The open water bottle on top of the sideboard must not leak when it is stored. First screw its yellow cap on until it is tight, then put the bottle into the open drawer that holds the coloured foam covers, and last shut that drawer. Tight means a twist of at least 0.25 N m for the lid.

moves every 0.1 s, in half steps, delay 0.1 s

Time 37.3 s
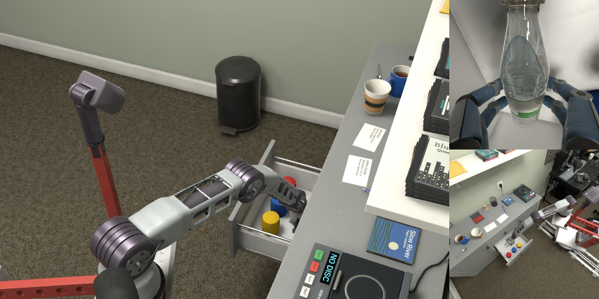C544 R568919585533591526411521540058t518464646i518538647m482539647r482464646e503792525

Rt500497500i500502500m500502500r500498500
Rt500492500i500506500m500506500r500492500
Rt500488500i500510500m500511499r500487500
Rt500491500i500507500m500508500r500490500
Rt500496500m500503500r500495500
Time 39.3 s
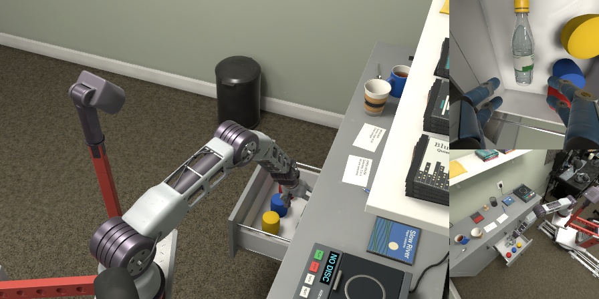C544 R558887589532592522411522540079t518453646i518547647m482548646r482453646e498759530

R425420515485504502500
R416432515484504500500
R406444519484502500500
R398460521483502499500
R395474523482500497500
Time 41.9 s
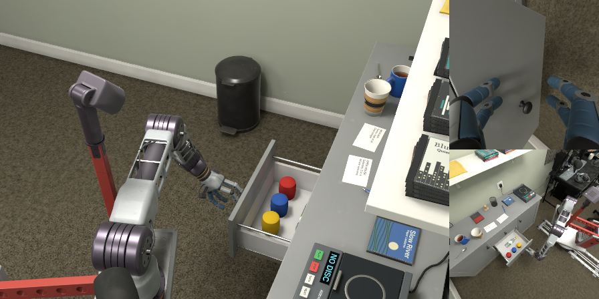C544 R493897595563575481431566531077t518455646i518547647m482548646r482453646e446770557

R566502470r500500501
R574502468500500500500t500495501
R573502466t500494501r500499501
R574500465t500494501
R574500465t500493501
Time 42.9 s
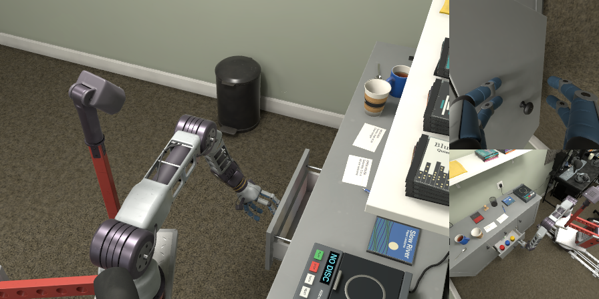C544 R528897580563575480431566530076t518455647i518547647m482548646r482453647e470768549

R573500466
R576500467t501492499
R574500468
R569500468
R561498470t500493500
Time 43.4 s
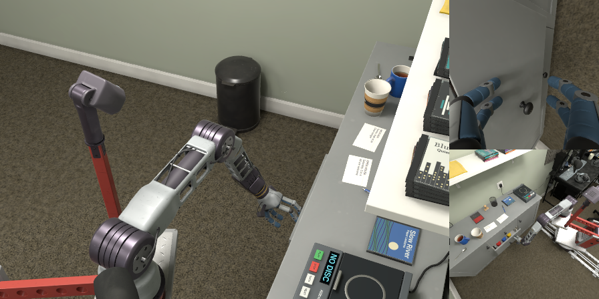C544 R547897571563575480431566531078t519453646i518547647m482548646r482453646e483768543

R549498477
R535500484t500494500
R518500491t500496500
Rt500498500
R501500502t500504500
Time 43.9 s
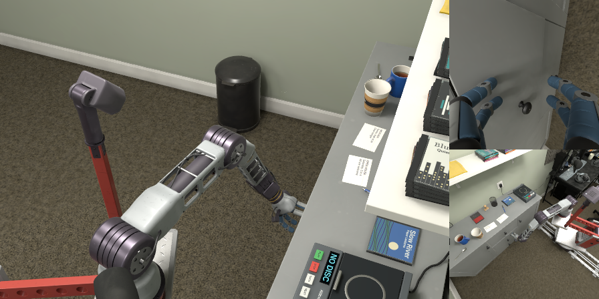C544 R558897566563575480431566531084t519447646i518547647m482548646r482453646e490769538

Rt500506500
hold
R503500498
R510500497
R511500496
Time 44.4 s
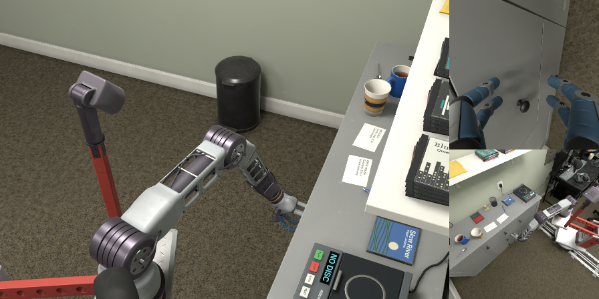C544 R559897566563575481431566531079t519452646i518547647m482548646r482453646e490770538

R511500496
R510500494
R510500494
R510498494
R513500495
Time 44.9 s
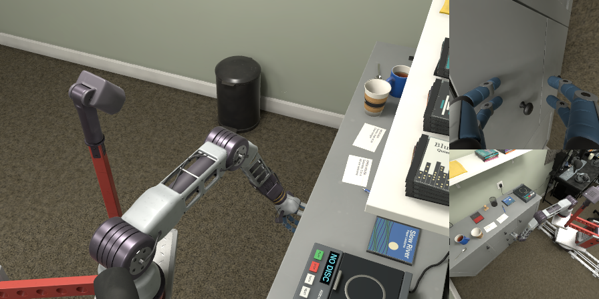C544 R561897565563575481431566531077t519454646i518547647m482548646r482453646e492770537

R498502501
Rt499494501r500499501
Rt499494501
Rt499496500
Rt500496500
Rt500496500
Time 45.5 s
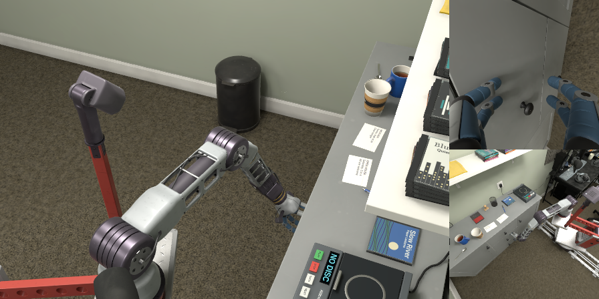C544 R561897565563575480431566531077t518454647i518547647m482548646r482453647e492770537

R495498503t500492500i500503500m500503500r500497500
R477496512t500487500i500506500m500506500r500493500
R454492520t500484499i500510500m500509500r500490499
R438486528i500511500m500511500r500489499
R429480533t500493500i500511500m500511500r500489500
R427470534t500493501i500511500m500511500r500489500
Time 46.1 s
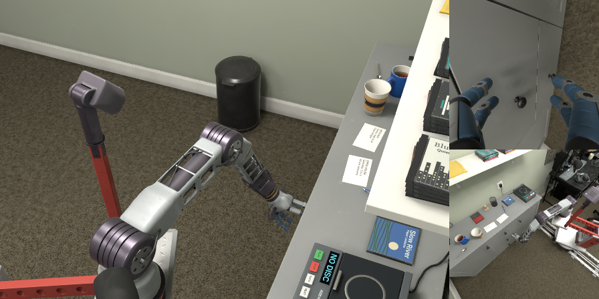C544 R553895569563575481431566531102t518438646i518556647m482556647r482444647e487767540

R430464530t500491500i500511500m500511500r500489500
R438464528t500491500i500511500m500511500r500490500
R449470524t500495500r500493500
R460476519
R472484512
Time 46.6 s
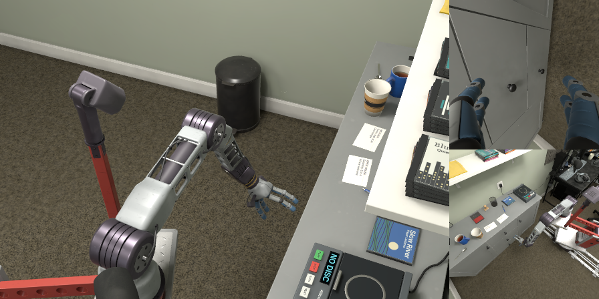C544 R536886577563575481431566531126t518426646i518574647m482574647r482427646e475758546

R485492506
hold
R500500500
hold
hold
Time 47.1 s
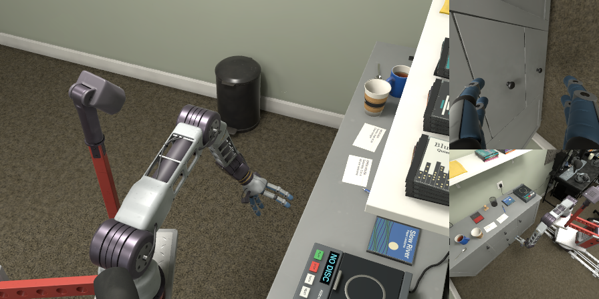C544 R532884578563575480431566530126t518426647i518574647m482574647r482426647e472756547

hold
hold
hold
hold
hold
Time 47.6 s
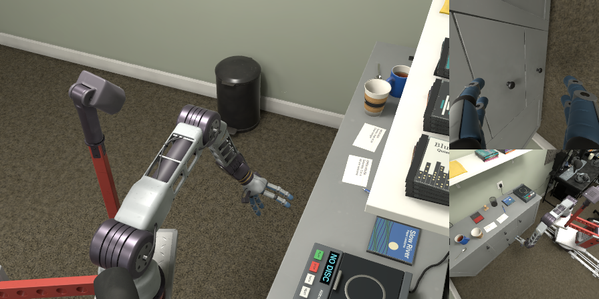C544 R532884578563575480431566531126t518426647i518574647m482574647r482426647e472756547

done
